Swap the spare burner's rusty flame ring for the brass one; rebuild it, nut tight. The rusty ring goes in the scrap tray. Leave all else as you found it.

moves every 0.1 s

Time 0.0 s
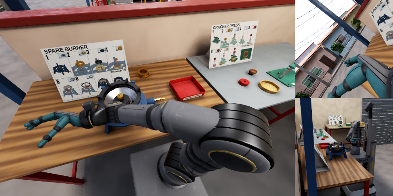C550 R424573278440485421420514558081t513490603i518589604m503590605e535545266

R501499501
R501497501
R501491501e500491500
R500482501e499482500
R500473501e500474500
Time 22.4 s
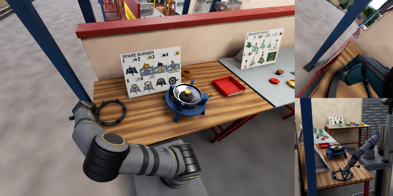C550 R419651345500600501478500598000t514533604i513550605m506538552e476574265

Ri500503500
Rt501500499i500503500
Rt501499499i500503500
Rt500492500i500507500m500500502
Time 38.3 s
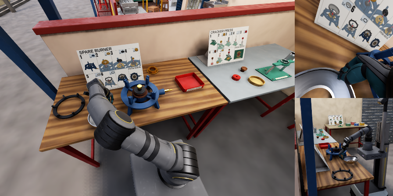C550 R439648357492596472526529592000t513534604i518541605m504543604e478573281

hold
hold
hold
hold
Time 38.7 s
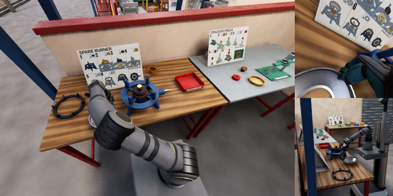C550 R439649357492596472525529592000t513534604i518541605m504543604e478573282

Rt507539473i496472482m500489493
Rt502515494i498490496m500496498
Rt500499500i500501500m500501500
Rt500499500m500501500
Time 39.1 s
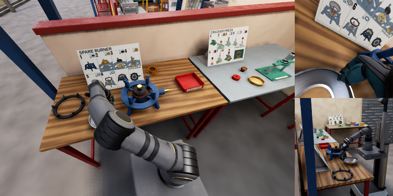C550 R439649357492596472525529592000t512531605i517542605m504544604e478573282

Rt501499500i502501500m500502500
Rt501500499i501503500m500503500
Rt501497499i500511501m500506500
Rt501491499i501518498m500511500
Rt500484499i500524498m500516501
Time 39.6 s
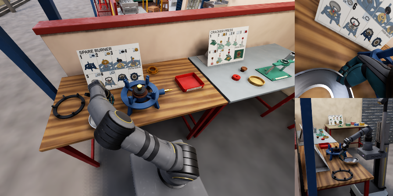C550 R439649357492596471525530592011t513527604i518549606m504550604e478573282

Rt500486500i500516499m500515501
Rt500492501
Rt500497501i500501501m499504500
hold
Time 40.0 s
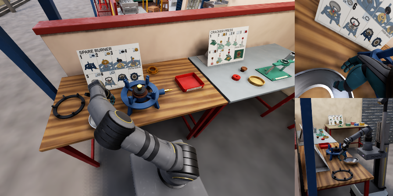C550 R439649357492595471525530592039t513514605i518565605m503565605e478573282

hold
R500498501
R500489501
R501478501500501500500
R501467500500504500500
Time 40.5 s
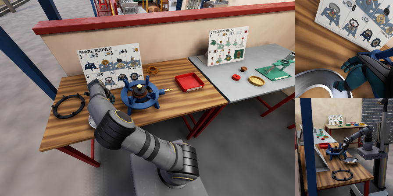C550 R439647357492596472526530592039t513514605i518565605m503565605e478573282

R502459500501509499500
R503454500502515497500
R506450501503520496500
R510451503504523495500e497502498
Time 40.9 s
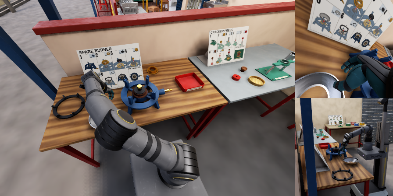C550 R439634358491596474538527588039t513514605i518565605m503565605e480570281

R514454504504524495500
R519459506504524495500
R523464507504524495500
R529469510504525494500
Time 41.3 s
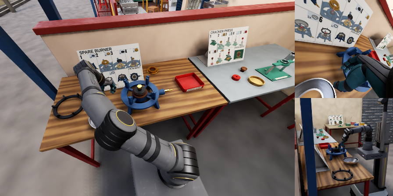C550 R444621359490598481560521577039t513514605i518565605m503565605e479571281

R533474512504525494500
R538479513503525494500
R542484515504525495500
R547489517504525495500
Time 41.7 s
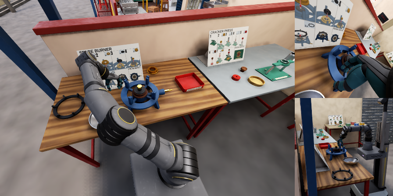C550 R455613363491599488580514558039t513514605i518565605m503565605e480572284

R551493518504525495500
R554496519504525495500
R556498520504525495500
R556499520504524495500
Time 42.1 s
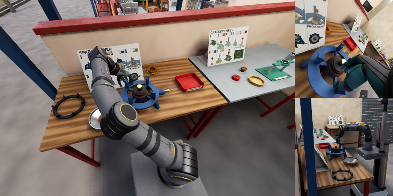C550 R471612369494600494593508535039t513514605i518565605m503565605e481572288

R553500519504523495500e502509519
R544503516503520495500
R534507512503518496500
R522510508502513497500
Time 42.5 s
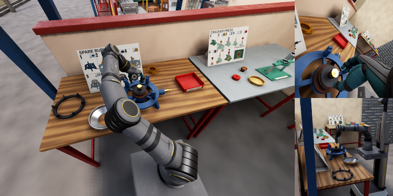C550 R485612374498600499599502513039t513514605i518565605m503565605e482574293

R513510504502510498500
R506508502
hold
hold
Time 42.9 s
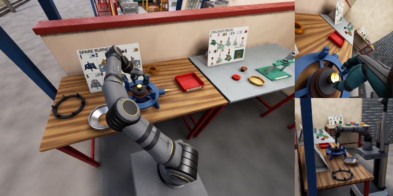C550 R488615375500600500600500505039t513514605i518565605m503565605e481576295

hold
R501500500
hold
R501501500
R501509500
R501517500
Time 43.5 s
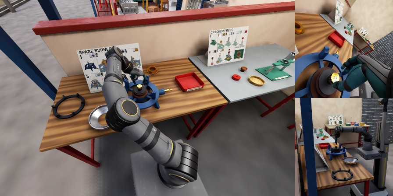C550 R488616375500600501600500505039t513514605i518565605m503565605e481576295

R501521500
R501520500
R501514500
hold
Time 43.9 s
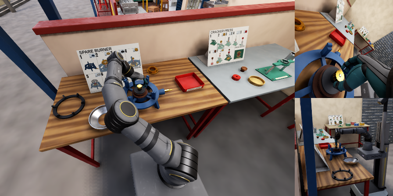C550 R488622375500600500600500505039t513514605i518565605m503565605e480578294

hold
hold
hold
Rt500504500i500497500m500497500
Rt500506500i500495500m500495500
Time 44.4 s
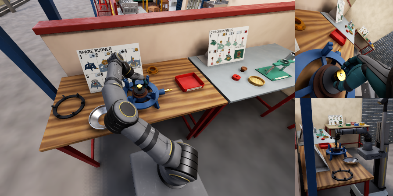C550 R488623375500600500600500505038t513514605i518564606m503564605e480578294

Rt500506500i500495500
Rt500505500i500494500m500495500
Rt500505500i500494500m500495500
Rt500499500i500494500m500495500
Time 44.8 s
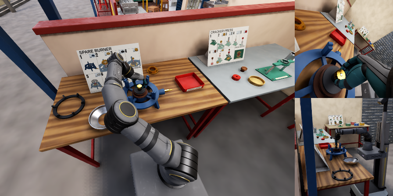C550 R488623375500600500600500505026t513519605i518558606m503558605e480578294

Rt500499500i500499500m500495500
Rm500495500
Rt500508498i499494498m500499499
Rt501519495i499487496m501496498
Rt502524493i499483495m501494497
Rt502522493
hold
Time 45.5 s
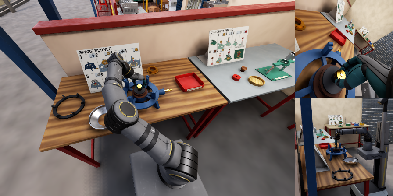C550 R488623375500600500600500505022t513521604i519556606m503555605e480578294

Rm500493497
Rt502522493i499483494
hold
Rt502523492
R501500500500499500500t502524492i498482494m501493497
R501500500500491500500
R501500500500481500500t502525491m500492497
R501500500500473500500m500492497
